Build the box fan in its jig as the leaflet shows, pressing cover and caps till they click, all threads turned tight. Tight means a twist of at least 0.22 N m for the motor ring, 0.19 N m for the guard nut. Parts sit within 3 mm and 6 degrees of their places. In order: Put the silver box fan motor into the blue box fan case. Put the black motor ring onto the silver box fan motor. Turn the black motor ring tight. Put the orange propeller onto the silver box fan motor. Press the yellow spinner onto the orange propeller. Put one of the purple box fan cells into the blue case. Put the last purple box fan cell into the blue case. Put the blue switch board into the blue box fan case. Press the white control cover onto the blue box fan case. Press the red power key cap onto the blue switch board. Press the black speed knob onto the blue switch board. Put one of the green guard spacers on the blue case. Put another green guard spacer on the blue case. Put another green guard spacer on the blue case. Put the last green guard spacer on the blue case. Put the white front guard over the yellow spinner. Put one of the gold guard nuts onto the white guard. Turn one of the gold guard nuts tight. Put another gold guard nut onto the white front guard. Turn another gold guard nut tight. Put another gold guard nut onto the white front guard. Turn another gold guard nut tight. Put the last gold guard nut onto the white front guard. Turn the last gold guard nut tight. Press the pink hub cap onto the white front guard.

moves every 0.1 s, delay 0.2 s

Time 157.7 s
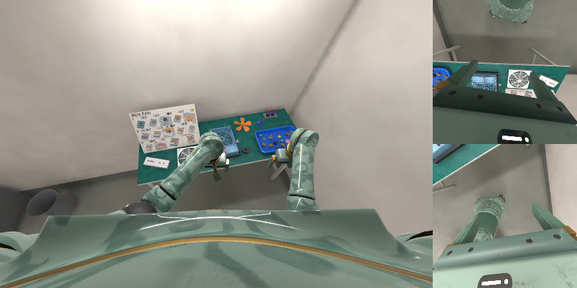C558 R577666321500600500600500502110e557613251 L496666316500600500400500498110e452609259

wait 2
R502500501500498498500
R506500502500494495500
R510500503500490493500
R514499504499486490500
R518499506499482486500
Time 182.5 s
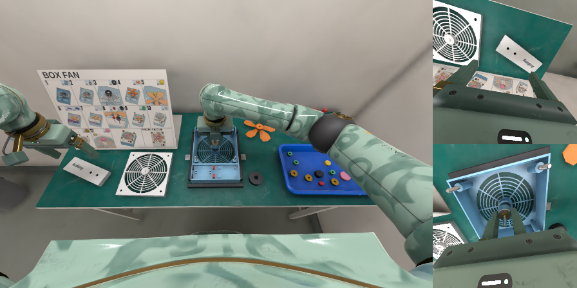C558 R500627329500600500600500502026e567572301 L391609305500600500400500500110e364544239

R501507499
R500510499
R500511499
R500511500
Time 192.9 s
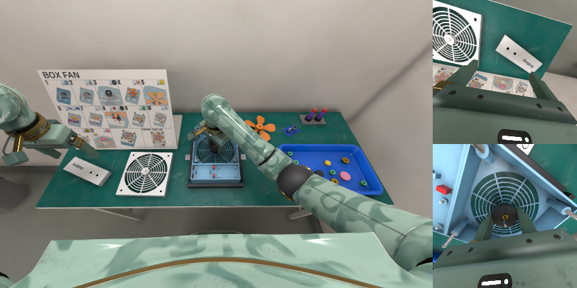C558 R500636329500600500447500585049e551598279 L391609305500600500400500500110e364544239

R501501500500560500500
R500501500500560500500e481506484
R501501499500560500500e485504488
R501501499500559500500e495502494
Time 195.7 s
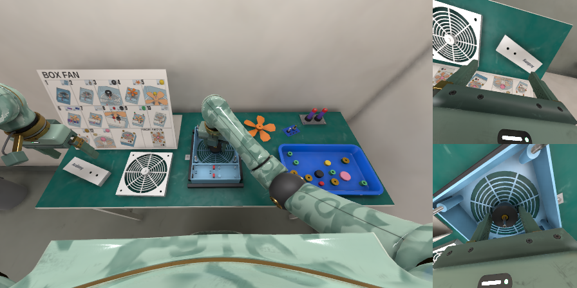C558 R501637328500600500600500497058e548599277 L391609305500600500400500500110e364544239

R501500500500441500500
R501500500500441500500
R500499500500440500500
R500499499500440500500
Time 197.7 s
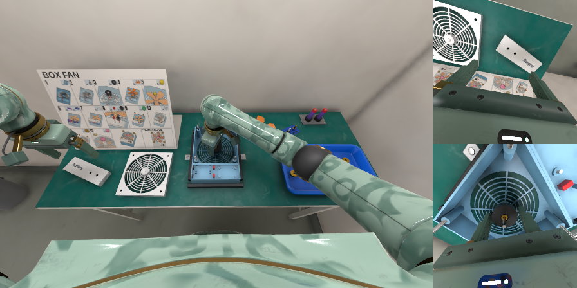C558 R501636328500600500460500408058e561589290 L391609305500600500400500500110e364544239

hold
R500499499500501500487
hold
hold
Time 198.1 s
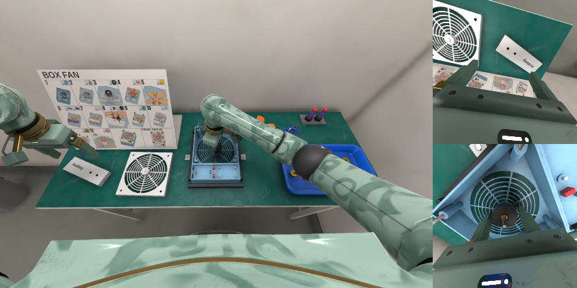C558 R500636328500600500462500408049e561589290 L391609305500600500400500500110e364544239

hold
R500499500500504500495
R500499500500525500500e498503497
R500499500500547500500
R500499499500557500500
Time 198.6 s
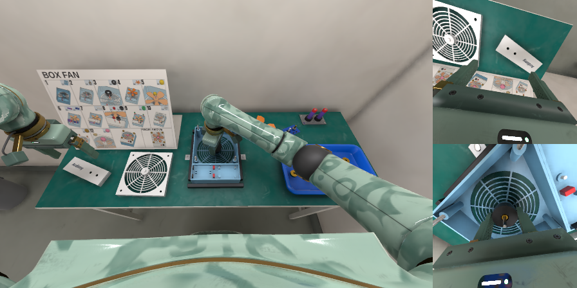C558 R500636328500600500455500411049e561589289 L391609305500600500400500500110e364544239

R500499499500559500500
R500499500500560500500e497504495
R500499500500560500500
R500499500500560500500
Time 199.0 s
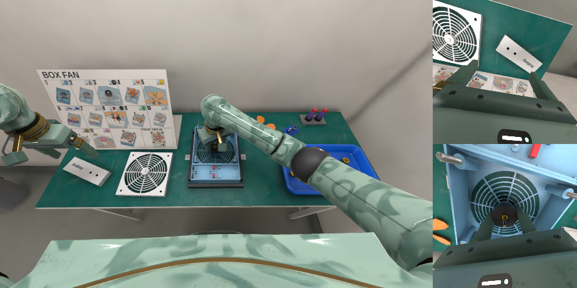C558 R500636328500600500403500475049e560590288 L391609305500600500400500500110e364544239

R500499499500560500500
R500499499501559500500e496505494
R500499499500559500500
R500500500500559501500
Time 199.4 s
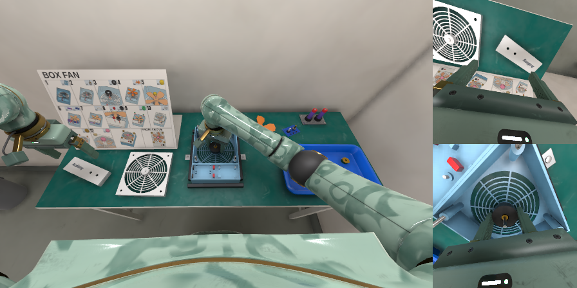C558 R501636328500600500420500560049e558592286 L391609305500600500400500500110e364544239

R500500500500560501500
R500499500500560500500
R500499500500560500500e493507493
R500499500500559500500
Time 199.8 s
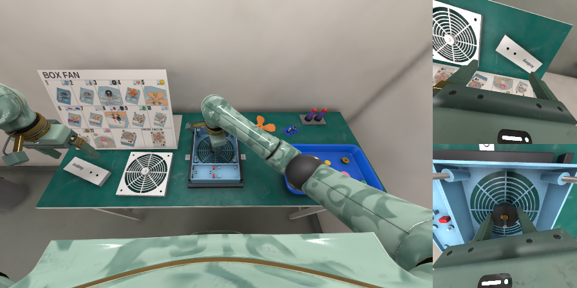C558 R501637329500600500497500600049e556594284 L391609305500600500400500500110e364545239

R500499499500559500500
R500499499500559500500
R500499500500560500500
R500499500500559500500e487506488
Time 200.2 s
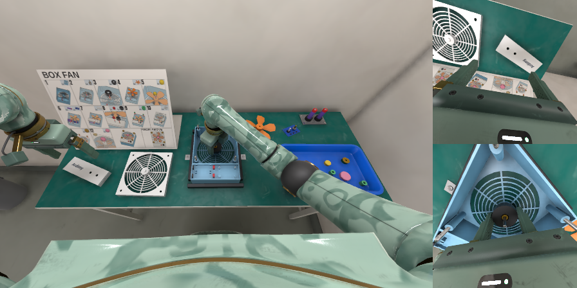C558 R501636328500600500577500564049e553596281 L391609305500600500400500500110e364544239

R500499500500560500500
R500499499500560500500
R500499499500560500500
R500499499500560500500
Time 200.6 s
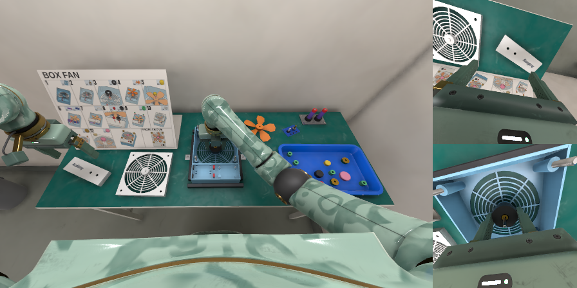C558 R501637329500600500598500480049e547599276 L391609305500600500400500500110e364544239

R500499499500555500500
R500499499500535500500
hold
hold
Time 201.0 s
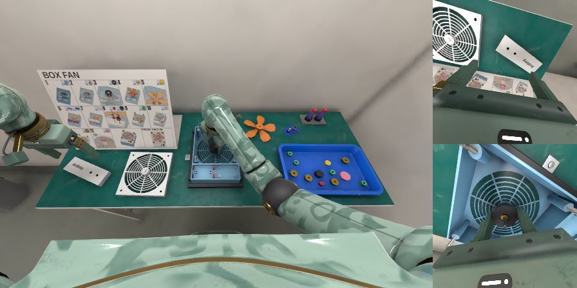C558 R501637328500600500552500414049e540601270 L391609305500600500400500500110e364544239

R500499500500500500500
R500499500500500500510
R500499500500500500508
hold
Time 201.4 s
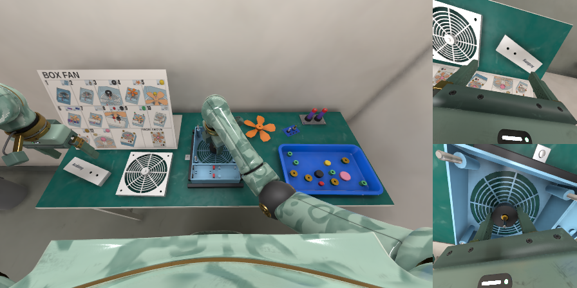C558 R501637329500600500548500412058e539601270 L391609305500600500400500500110e364544239

hold
R500499499500496500500
R500499499501475500500e512499508
R500500500501453500500
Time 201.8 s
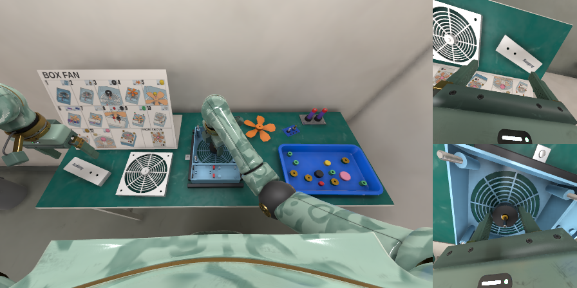C558 R501637328500600500550500413057e539600270 L391609305500600500400500500110e364544239

R501500500500442500500
R501500500499440500500
R500500500500440500500
R500500499500440500500
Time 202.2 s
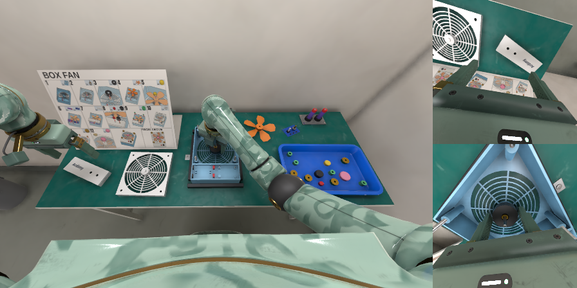C558 R501637329500600500597500474057e547599276 L391609305500600500400500500110e364545239

R500499499500440500500
R500499500500441500500
R501500500500441500500
R501500500500441500500
